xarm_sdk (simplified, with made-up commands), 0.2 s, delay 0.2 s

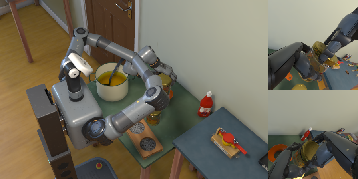R 569 17 351, 1 4 -100, 80 -60 -1, 83, tips 16 0 124, 28 99 125, 6 100 125, -17 95 121. L 569 22 284, 12 -93 -36, -99 -15 4, 88, tips 16 4 123, 29 -103 124, 6 -98 125, -17 -97 122. Base. Camera -177 -966 1644, 32 57 -75, 88 -48 1
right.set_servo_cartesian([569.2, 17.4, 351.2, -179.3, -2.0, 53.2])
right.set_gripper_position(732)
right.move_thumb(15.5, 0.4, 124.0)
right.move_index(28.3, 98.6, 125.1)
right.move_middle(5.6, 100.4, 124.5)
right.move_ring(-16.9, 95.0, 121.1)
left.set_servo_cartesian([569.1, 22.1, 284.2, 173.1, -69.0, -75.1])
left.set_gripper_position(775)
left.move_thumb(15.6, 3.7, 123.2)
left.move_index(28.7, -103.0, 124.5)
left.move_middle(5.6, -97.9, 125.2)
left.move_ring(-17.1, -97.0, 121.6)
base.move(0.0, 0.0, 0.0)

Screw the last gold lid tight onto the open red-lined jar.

right.set_servo_cartesian([569.0, 16.0, 349.8, -179.1, -1.9, 13.0])
right.set_gripper_position(602)
right.move_thumb(22.5, 46.3, 117.9)
right.move_index(26.4, 71.1, 126.3)
right.move_middle(4.6, 84.3, 124.5)
right.move_ring(-17.2, 95.4, 121.5)
left.set_servo_cartesian([568.5, 23.2, 286.1, 173.1, -69.1, -74.9])
left.set_gripper_position(639)
left.move_thumb(24.7, -48.4, 117.2)
left.move_index(29.8, -83.0, 128.5)
left.move_middle(4.6, -88.4, 125.3)
left.move_ring(-21.1, -91.9, 122.6)
